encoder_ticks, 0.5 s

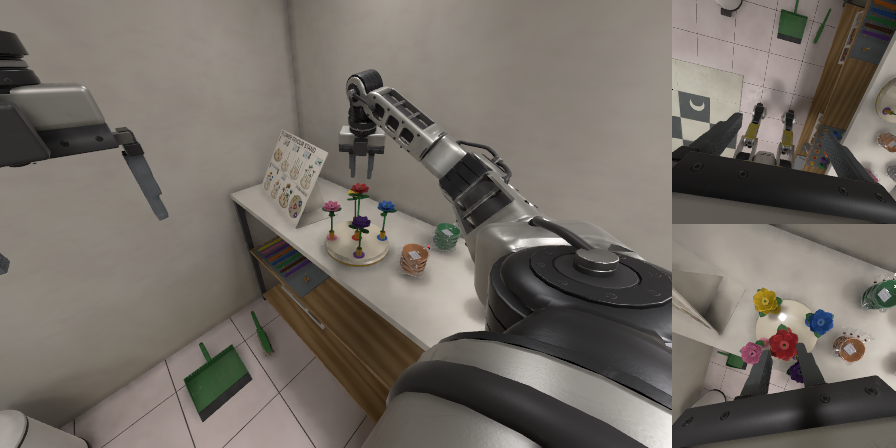R joints 73 64 -44 74 -119 111 55, 471 -531 261, 11 -18 -98, -84 -54 1, 34. L joints 125 9 -95 79 124 -97 71, 404 -14 370, 0 0 -100, 0 -100 0, 110. Torso joints 411. Base. Head -45 35. Camera 102 -62 502, 58 -58 -57, -71 -71 0
2882,2779,1552,2887,697,3313,2670,34,3470,2151,965,2952,3457,946,2855,110,411,0,0,2048,1536,2445

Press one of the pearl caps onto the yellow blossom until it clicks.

2881,2782,1554,2892,699,3313,2671,34,3471,2152,966,2956,3458,947,2858,110,411,-48,0,2048,1536,2445
